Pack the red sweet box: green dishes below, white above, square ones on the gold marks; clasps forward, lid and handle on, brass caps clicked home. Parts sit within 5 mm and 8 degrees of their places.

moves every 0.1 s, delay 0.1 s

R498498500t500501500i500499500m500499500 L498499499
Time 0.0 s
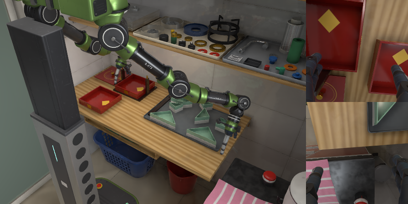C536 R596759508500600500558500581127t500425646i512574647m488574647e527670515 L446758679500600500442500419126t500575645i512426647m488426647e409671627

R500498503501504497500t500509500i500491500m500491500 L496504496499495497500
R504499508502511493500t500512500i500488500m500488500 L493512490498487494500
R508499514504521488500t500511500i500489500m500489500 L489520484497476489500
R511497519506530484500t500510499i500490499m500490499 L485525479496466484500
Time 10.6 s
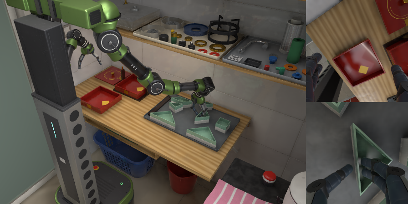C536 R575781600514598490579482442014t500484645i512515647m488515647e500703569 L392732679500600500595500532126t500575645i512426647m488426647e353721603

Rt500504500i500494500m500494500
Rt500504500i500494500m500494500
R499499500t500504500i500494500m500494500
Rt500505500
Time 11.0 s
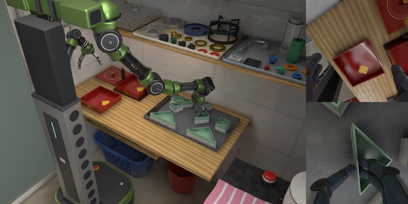C536 R575781600514598490579482442003t500489645i512509647m488508647e500703569 L392732679500600500595500532126t500575645i512426647m488426647e353721603

Rt500505498i500495498m500496498
Rt500514493i500488494m500488494
R499499500t500522486i500481489m500481489
Rt500524485i500480489m500480489
Ri500480489m500479489
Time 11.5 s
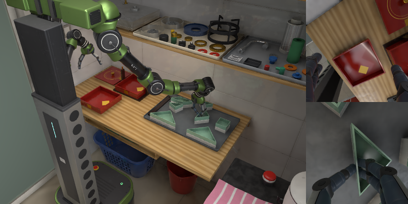C536 R575781600514598490579482442000t500491645i512506647m488506647e501703569 L391732679500600500595500532126t500575645i512426647m488426647e353721603

R499497500
R499489499t500523487i500480489
R499479499
R499471499
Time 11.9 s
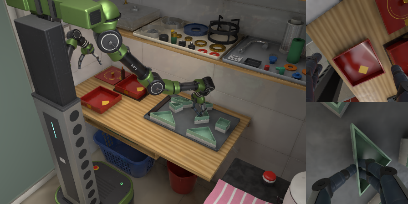C536 R575780600514598490579483442000t500492644i512506646m488506646e500703569 L392732679500600500595500532126t500575645i512426647m488426647e353721603

R498469500
R498476500
R498485500
hold
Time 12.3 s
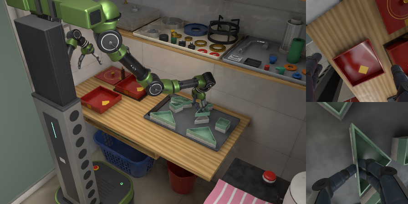C536 R575772600514598490579482442000t500492644i512506646m488506646e499705569 L392732679500600500595500532126t500575645i512426647m488426647e353721603

hold
hold
hold
R486496504500502500500
R472493509500504500500
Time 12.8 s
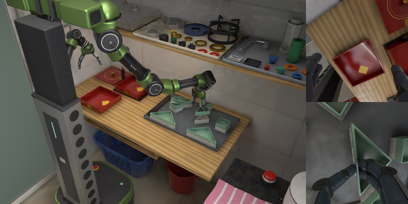C536 R575771600514598490579483442000t500492644i512506646m488506646e499705569 L392732679500600500595500532126t500575645i512426647m488426647e353721603

R452492515500506500500
R436492520500508500500
R425492523500510500500
R418492526500512500500
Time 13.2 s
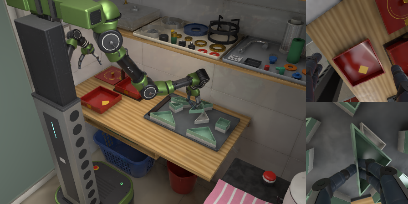C536 R566769603514598489577482438000t500492644i512506646m488506646e488711568 L392732679500600500595500532126t500575645i512426647m488426647e353721603

R416492527500514500500
R416493528501514500500
R417494531501515500500
R418494534501515500500
